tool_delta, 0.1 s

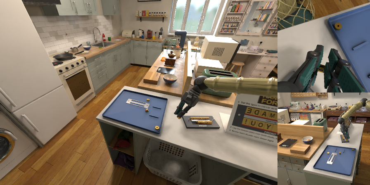R 263 522 488, -48 84 -26, -49 0 87, 13. Base. Camera 1507, 0 59 81, 100 0 0

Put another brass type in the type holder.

R468475480488499519495 B500500500
